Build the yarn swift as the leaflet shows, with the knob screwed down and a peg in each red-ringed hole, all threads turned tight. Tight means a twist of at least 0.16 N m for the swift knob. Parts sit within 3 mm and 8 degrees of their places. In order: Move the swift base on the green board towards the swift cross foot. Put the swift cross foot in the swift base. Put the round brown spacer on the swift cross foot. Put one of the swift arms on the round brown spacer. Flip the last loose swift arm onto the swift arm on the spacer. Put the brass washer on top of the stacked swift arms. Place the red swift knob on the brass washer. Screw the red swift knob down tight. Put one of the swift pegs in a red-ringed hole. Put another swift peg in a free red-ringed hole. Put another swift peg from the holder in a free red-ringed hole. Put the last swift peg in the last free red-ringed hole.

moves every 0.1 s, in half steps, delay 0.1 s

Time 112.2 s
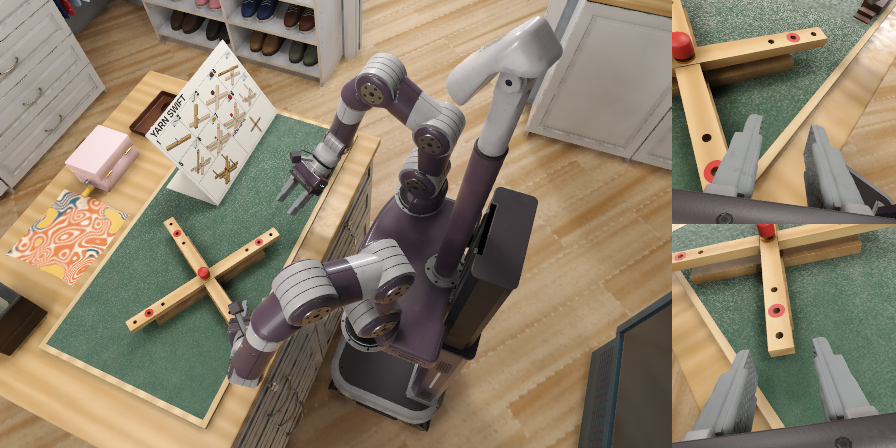C559 R459770426436559451440501580046e520672441 L442768354490558581599500512036e482677323

R590498572
R588498569
R588498569
R588498569
R588498571
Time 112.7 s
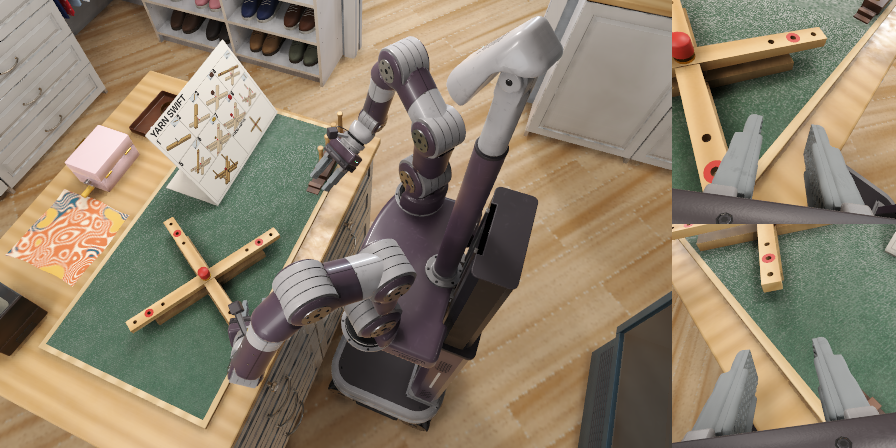C559 R482769445435558451440501580046e532671452 L442768354490558581599500512036e482677323

R588498569
R588498569
R584498567
R573498559
R555498543498500500500
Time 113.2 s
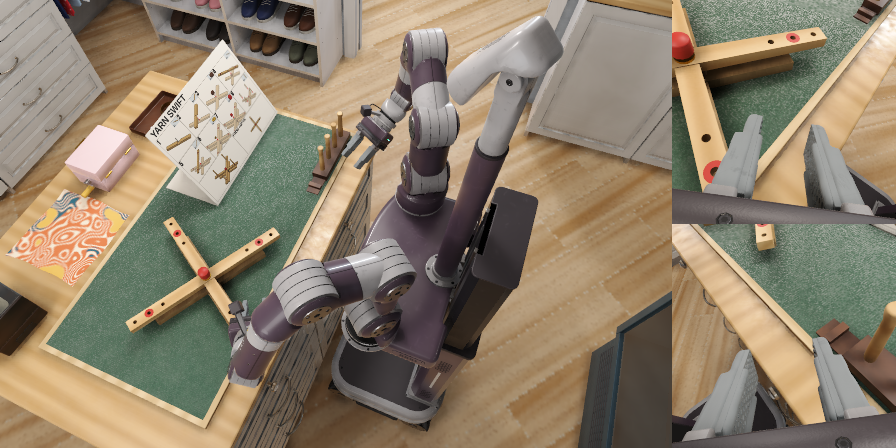C559 R504768463435558451440500580046e544672462 L443768354490558581599500512036e482677323

R535500527
R517500512500498498500
hold
hold
hold
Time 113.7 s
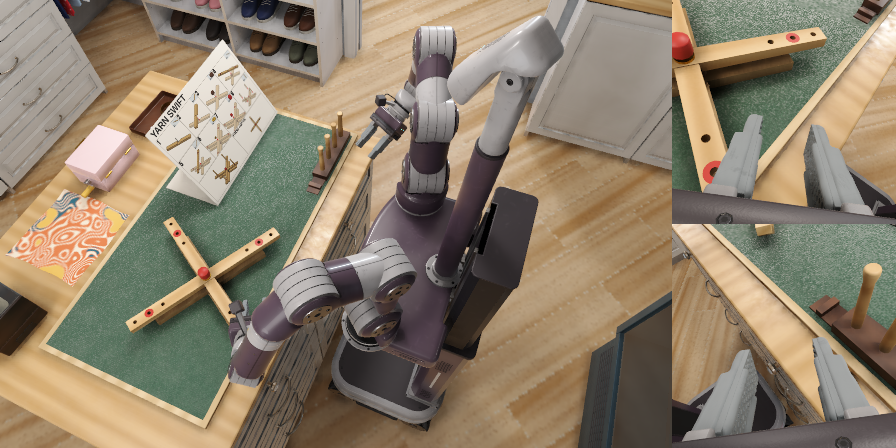C559 R512768470436558450439501580046e549674465 L443768354490558581599500512036e482677323

hold
hold
R500500498
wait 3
L498500500
L490500501498496500500
L472502501496486500500
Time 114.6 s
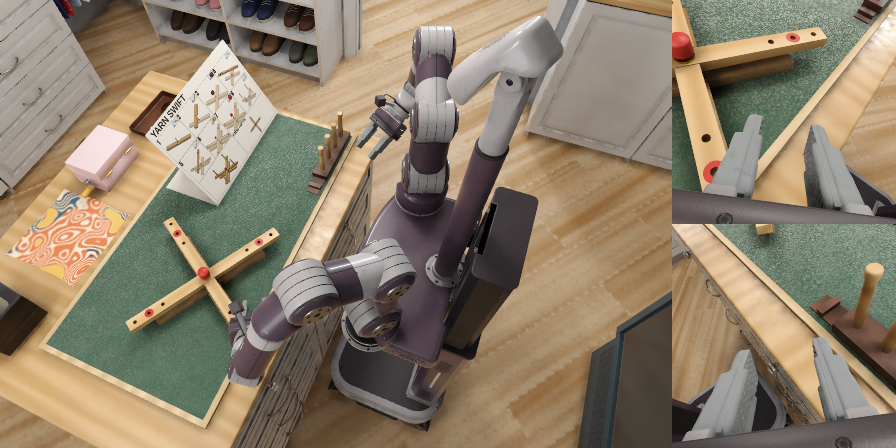C559 R512768469436558450439501580046e549674465 L442768354490558581599500512036e482677323

L450506500494476499500
L430508497492466499500
L412510493488456499500
L401512488486444496500
L393512483487432492500
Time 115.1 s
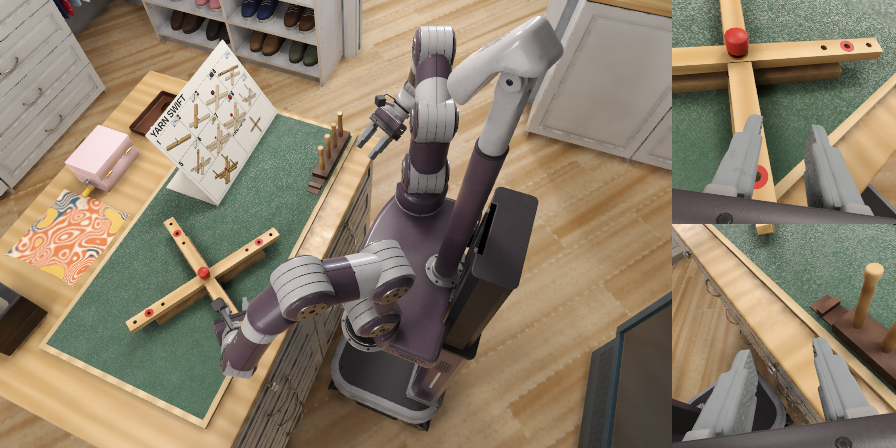C559 R512768469436558450439501580046e549674465 L428770354473563573594500535036e481677325

L398514475490424487500
L409516469492416481500
L430522463493410475500
L456528464494404469500
L484528470498394464500
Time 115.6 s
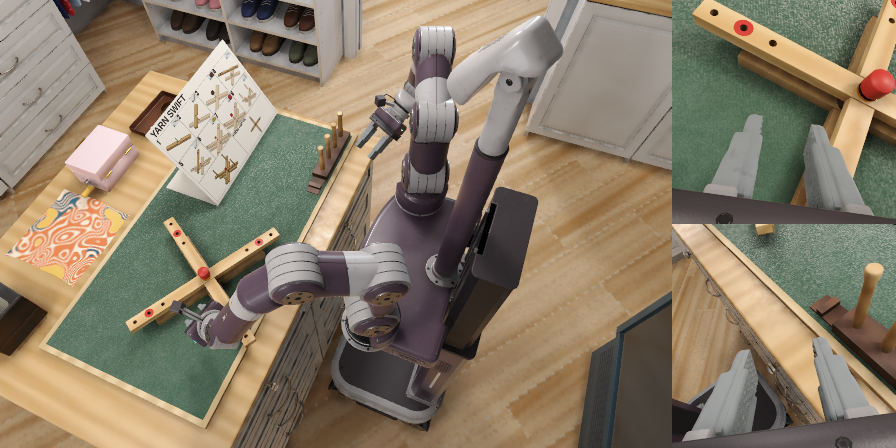C559 R512768469436558450439501580046e549674465 L403775348446576537551494586036e477677332

L510520481505382458500
L526506501513374457500
L518488520524372467500
L509478539533366476500
R500498498 L511474556534374482500
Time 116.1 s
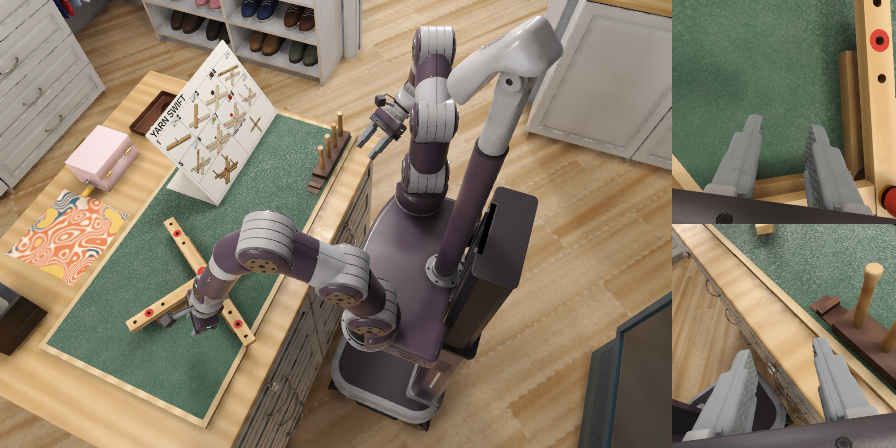C559 R512768469436558450439501580046e549674465 L403778345461592494450484585036e465668343

L518470563530388484500
L526470570528398483500
L527472574526408483500
L529474572523420481500
L530474566519434480500
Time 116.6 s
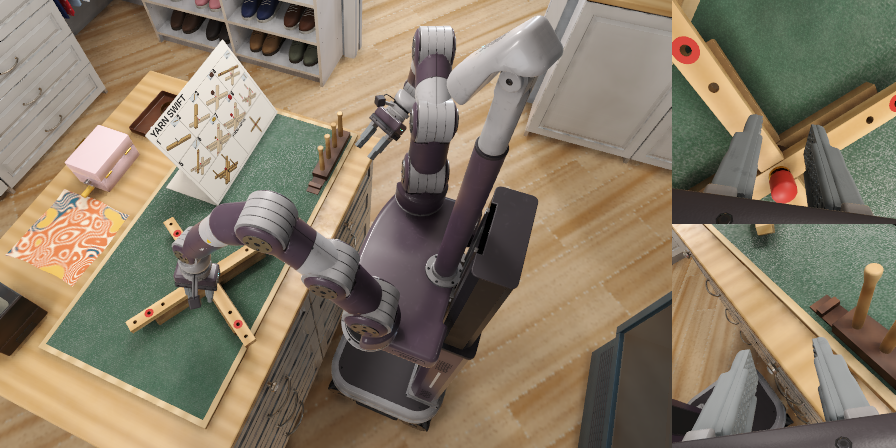C559 R512768469436558450439501580046e549674465 L408771362484598492401484498036e466668351

L527478556514446482500
L523482543512458485500
L516486530507474491500
L510492515505486495500
hold
